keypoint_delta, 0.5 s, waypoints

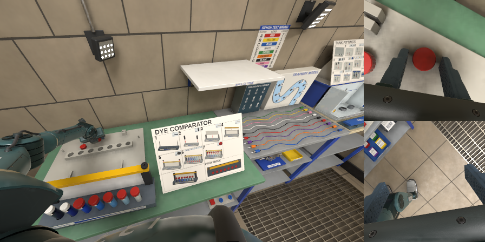R 400 573 -15, 8 94 32, 96 1 -28, 110. L -519 612 553, -27 84 46, 87 0 50, 46. Base. Head 15 40. Camera 1437, 0 64 76, 100 0 0

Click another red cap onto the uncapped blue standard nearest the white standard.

R500500500 L501500500459499477538498522 B500500500
